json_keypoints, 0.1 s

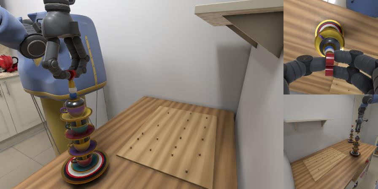R 527 -349 366, 0 1 -100, -29 96 1, 6, tips 0 -17 158, 15 12 159, -15 12 160. Base. Camera 954 -622 475, -50 79 -35, 85 53 -1
{"arm": {"points": [527.4, -350.1, 486.0, 530.8, -361.2, 365.8, 523.2, -336.1, 366.2], "thumb": [0.0, -16.8, 157.9], "index": [15.2, 12.0, 159.2], "middle": [-15.2, 11.7, 159.8]}, "base": [0.0, 0.0, 0.000]}

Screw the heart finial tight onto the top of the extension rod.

{"arm": {"points": [528.3, -348.6, 486.6, 526.7, -357.8, 366.5, 529.1, -338.0, 366.6], "thumb": [0.0, -5.6, 151.0], "index": [15.2, 3.3, 154.1], "middle": [-15.2, 1.8, 154.6]}}
